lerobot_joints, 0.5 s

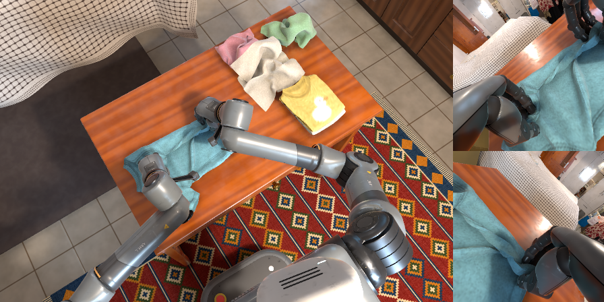R joints 29 36 -38 108 26 -74 37, 604 -115 789, 1 0 -100, 97 26 1, 18, tips 17 29 123, 25 64 125, 6 63 124, -14 63 121. L joints 40 50 -62 123 21 -81 77, 532 84 788, 2 0 -100, -100 -1 -2, 16, tips 17 -30 124, 25 -63 124, 6 -63 124, -14 -62 121. Torso joints 543. Base. Camera 143 74 1834, 32 -17 -93, -50 -87 -1
{"right_j1.pos": 29.4, "right_j2.pos": 36.4, "right_j3.pos": -37.5, "right_j4.pos": 108.1, "right_j5.pos": 26.1, "right_j6.pos": -73.7, "right_j7.pos": 36.6, "right_grip.pos": 18, "right_thumb_x.pos": 17.0, "right_thumb_y.pos": 29.4, "right_thumb_z.pos": 123.4, "right_index_x.pos": 25.0, "right_index_y.pos": 63.7, "right_index_z.pos": 124.6, "right_middle_x.pos": 5.6, "right_middle_y.pos": 63.4, "right_middle_z.pos": 124.2, "right_ring_x.pos": -14.0, "right_ring_y.pos": 63.2, "right_ring_z.pos": 120.9, "left_j1.pos": 40.0, "left_j2.pos": 50.3, "left_j3.pos": -61.6, "left_j4.pos": 122.7, "left_j5.pos": 21.1, "left_j6.pos": -80.9, "left_j7.pos": 77.4, "left_grip.pos": 17, "left_thumb_x.pos": 17.5, "left_thumb_y.pos": -29.9, "left_thumb_z.pos": 123.8, "left_index_x.pos": 25.0, "left_index_y.pos": -63.1, "left_index_z.pos": 124.3, "left_middle_x.pos": 5.6, "left_middle_y.pos": -62.5, "left_middle_z.pos": 124.4, "left_ring_x.pos": -13.9, "left_ring_y.pos": -61.7, "left_ring_z.pos": 121.2, "t1.pos": 543.1, "forward.pos": 0.0, "left.pos": 0.0, "turn_left.pos": 0.0}

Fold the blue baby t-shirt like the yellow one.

{"right_j1.pos": 31.6, "right_j2.pos": 38.7, "right_j3.pos": -35.3, "right_j4.pos": 111.7, "right_j5.pos": 29.8, "right_j6.pos": -78.0, "right_j7.pos": 36.9, "right_grip.pos": 25, "right_thumb_x.pos": 16.9, "right_thumb_y.pos": 26.2, "right_thumb_z.pos": 123.2, "right_index_x.pos": 25.2, "right_index_y.pos": 67.0, "right_index_z.pos": 124.3, "right_middle_x.pos": 5.6, "right_middle_y.pos": 67.2, "right_middle_z.pos": 124.3, "right_ring_x.pos": -14.1, "right_ring_y.pos": 66.9, "right_ring_z.pos": 120.9, "left_j1.pos": 42.3, "left_j2.pos": 52.9, "left_j3.pos": -57.4, "left_j4.pos": 127.1, "left_j5.pos": 27.6, "left_j6.pos": -82.1, "left_j7.pos": 72.4, "left_grip.pos": 23, "left_thumb_x.pos": 17.2, "left_thumb_y.pos": -27.1, "left_thumb_z.pos": 123.7, "left_index_x.pos": 25.0, "left_index_y.pos": -66.1, "left_index_z.pos": 124.4, "left_middle_x.pos": 5.6, "left_middle_y.pos": -65.8, "left_middle_z.pos": 124.5, "left_ring_x.pos": -14.0, "left_ring_y.pos": -66.5, "left_ring_z.pos": 121.3, "t1.pos": 542.3, "forward.pos": 0.0, "left.pos": 0.0, "turn_left.pos": 0.0}
